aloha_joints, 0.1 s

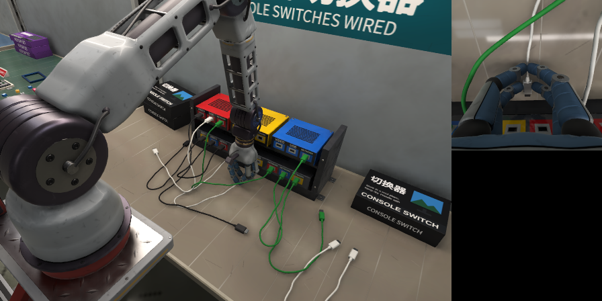R joints 1 61 104 0 16 -91, 708 -11 816, 0 0 -100, 2 100 0, 0, tips 19 -6 148, 18 8 148, -18 16 147, -18 -14 146. Torso joints 564. Base. Camera 66 -386 1481, 66 46 -59, 58 -81 2
[0.022, 1.058, 1.808, 0.004, 0.279, -1.582, 0.00, 0.019, -0.006, 0.148, 0.018, 0.008, 0.148, -0.018, 0.016, 0.147, -0.018, -0.014, 0.146, 0.564, 0.000, 0.000, 0.000]

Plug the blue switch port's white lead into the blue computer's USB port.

[0.022, 1.064, 1.808, 0.000, 0.269, -1.579, 0.00, 0.019, 0.032, 0.117, 0.018, -0.043, 0.101, -0.018, -0.034, 0.108, -0.018, 0.035, 0.107, 0.564, 0.000, 0.000, 0.000]
